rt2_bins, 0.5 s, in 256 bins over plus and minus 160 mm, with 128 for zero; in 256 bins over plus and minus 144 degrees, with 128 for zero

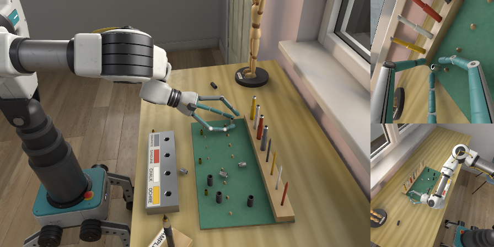R 705 -103 768, 89 -15 -44, -43 7 -90, 36, tips 0 -22 199, 22 11 199, -22 12 200. Base. Camera 499 -843 1411, 4 76 -65, 99 -12 -8

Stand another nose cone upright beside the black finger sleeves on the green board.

0 125 101 157 136 137 125 205 128 128 128 124 124 127 131 126 128 128 128 128
